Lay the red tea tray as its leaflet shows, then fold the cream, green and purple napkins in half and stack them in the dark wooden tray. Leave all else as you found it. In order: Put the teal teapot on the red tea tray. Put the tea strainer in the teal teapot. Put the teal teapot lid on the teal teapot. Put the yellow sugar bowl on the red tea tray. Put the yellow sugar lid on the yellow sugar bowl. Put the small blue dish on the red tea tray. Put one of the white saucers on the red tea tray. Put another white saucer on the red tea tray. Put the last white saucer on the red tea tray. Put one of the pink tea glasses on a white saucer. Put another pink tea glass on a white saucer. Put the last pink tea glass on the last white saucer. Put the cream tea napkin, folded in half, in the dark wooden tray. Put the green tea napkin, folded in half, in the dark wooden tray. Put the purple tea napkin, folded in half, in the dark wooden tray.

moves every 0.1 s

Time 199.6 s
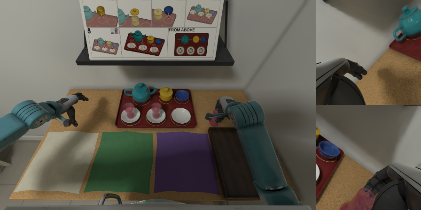C552 R565622334504599512526488596042t515517624i521574625m504574625e581608242 L412629342501599517491517402096t516518619i521389621m504388622e378575245 E500552

R454502519500488500500
R456501518501488500500
R459501517501489501500e496495523
R463502515500491501500e499494523
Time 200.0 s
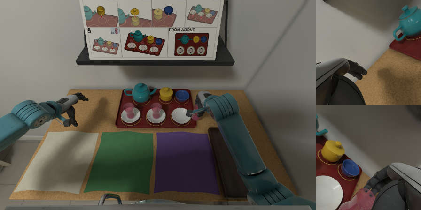C552 R546623342502599513510487599042t515517624i521574625m504574625e576607252 L413629342501599517491517402096t516518619i521389621m504388622e378575245 E500552

R468502513500493500500e497493522
R471501512500495500500e497493519
R475502510500496501500e496494516
R480505508500496501500e499495512
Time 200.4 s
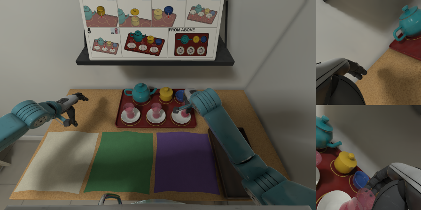C552 R534624347501599512502488599042t515517624i521574625m504574625e574604260 L412629342501599517491517402096t516518619i521389621m504388622e378575245 E500552

R486508506e503495509
R493510503e504498504
R498510500
hold
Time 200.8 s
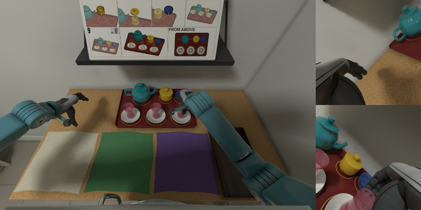C552 R531628348501599512501488599042t515517624i521574625m504574625e575603263 L413629342501599517491517402096t516518619i521389621m504388622e378575245 E500552

hold
R500500500
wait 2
R500502500
R500503500
